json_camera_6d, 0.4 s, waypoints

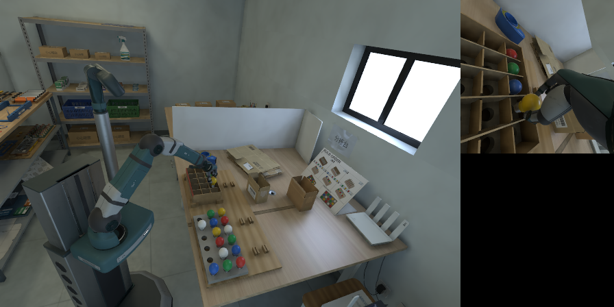R -109 164 1425, 9 87 49, 45 -47 76, 25, tips 16 19 124, 15 73 126, 6 44 63. Base. Camera 1761, 10 -86 -51
{"arm": {"position": [-0.109, 0.164, 1.425], "rotation": [-0.887, -0.153, 0.435, 0.453, -0.472, 0.757], "gripper": 0.025, "thumb": [0.016, 0.019, 0.124], "index": [0.015, 0.073, 0.126], "middle": [0.006, 0.044, 0.063]}, "base": [0.000, 0.000, 0.000]}

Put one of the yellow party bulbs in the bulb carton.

{"arm": {"position": [-0.110, 0.179, 1.434], "rotation": [-0.886, -0.151, 0.438, 0.453, -0.479, 0.752], "gripper": 0.009, "thumb": [0.016, 0.027, 0.123], "index": [0.016, 0.065, 0.124], "middle": [0.006, 0.044, 0.063]}, "base": [0.000, 0.000, 0.000]}
